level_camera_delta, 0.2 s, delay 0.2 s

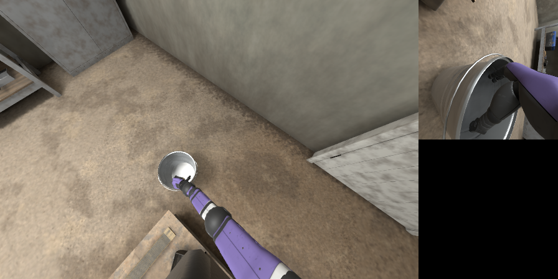R -195 1035 98, 9 83 55, -94 26 -22, 93, tips 15 -10 122, 24 103 119, 7 105 123, -9 31 76, -18 32 67. Base. Camera 1080, 0 93 36, 100 0 0

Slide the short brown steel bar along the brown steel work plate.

R499475500500500500477t500516499i500485504m500483499r500501502l500501504 B500500500
